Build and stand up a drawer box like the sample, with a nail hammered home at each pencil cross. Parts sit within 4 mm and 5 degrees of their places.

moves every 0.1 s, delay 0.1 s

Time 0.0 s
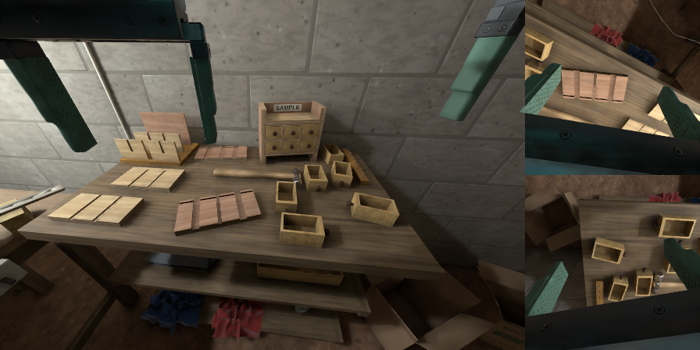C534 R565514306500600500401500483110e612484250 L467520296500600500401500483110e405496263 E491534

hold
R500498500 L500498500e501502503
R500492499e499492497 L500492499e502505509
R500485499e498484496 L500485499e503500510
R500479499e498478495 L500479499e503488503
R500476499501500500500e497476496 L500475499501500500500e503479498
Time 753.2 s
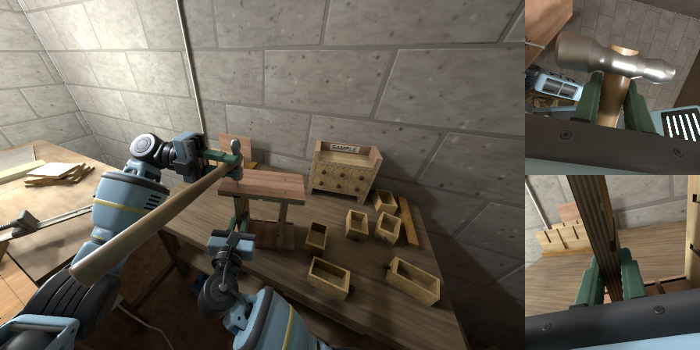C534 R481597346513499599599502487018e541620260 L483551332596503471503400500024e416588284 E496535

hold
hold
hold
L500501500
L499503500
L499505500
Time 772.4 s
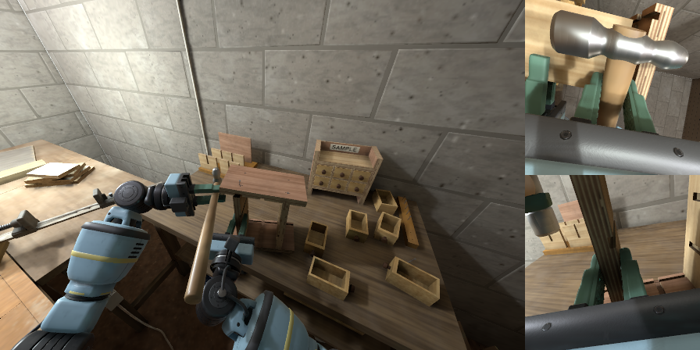C534 R481598345512498599599502488018e541621259 L471577342599504511504400499024e407606267 E496535

hold
L500502500
L500501500500500500500
hold
R500504499 L500500500
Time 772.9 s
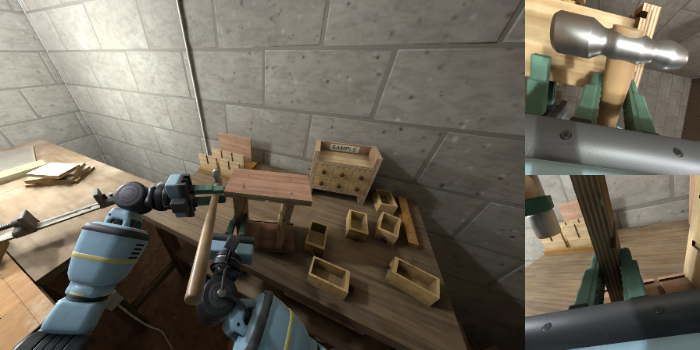C534 R481598345512498599599502488018e541621259 L471578342599504511504400499024e407606266 E496535

R500502499
R500501499
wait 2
R500499499
R500497499
R500497498
R500497497
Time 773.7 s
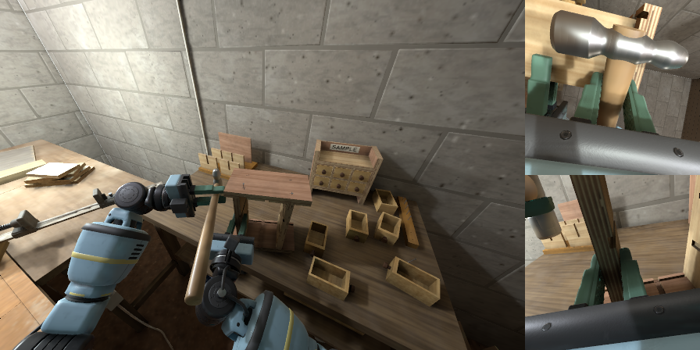C534 R481597344513499599599502487018e541621259 L471578342599504511504400499024e407606266 E496535

R499498497
R499499498501500499500
R499501499
R500502499
R500502499
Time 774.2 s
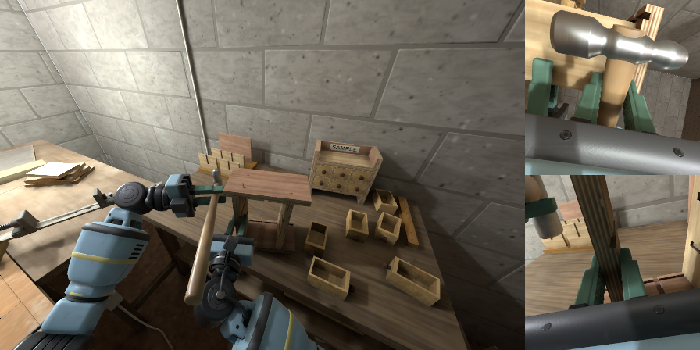C534 R480598343513499599599501487018e541621258 L471578342599504511504400499024e407606266 E496535

hold
hold
hold
R500500500500500500526
hold
hold
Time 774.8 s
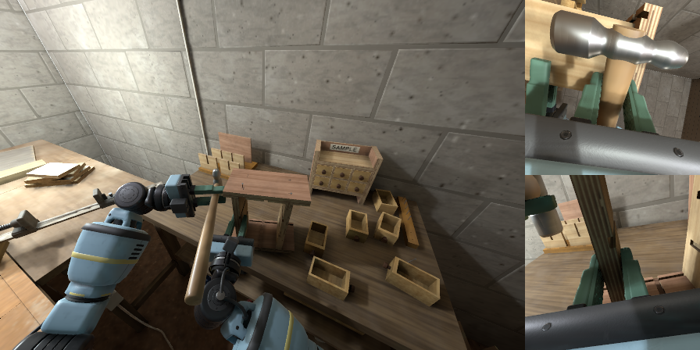C534 R480598343512499599599501488034e541621258 L471578342599504511504400499024e407606266 E496535

hold
hold
hold
L490497501
L479493502
L476479502
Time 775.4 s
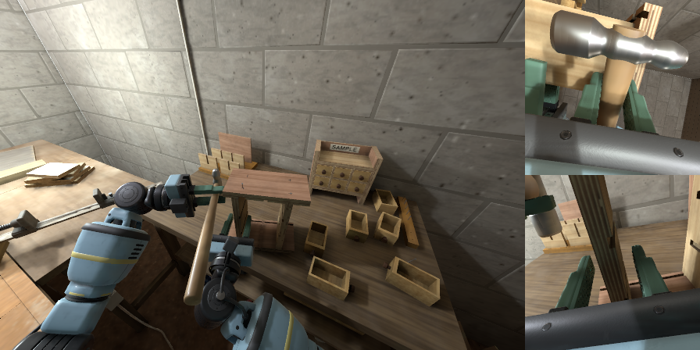C534 R480598343512499599599501488044e541621258 L468578342599504511504400499024e405605266 E496535

L480465502
L487454501499500500500
L493452501496500499500
L498462501490500498500
L501478502485501498500
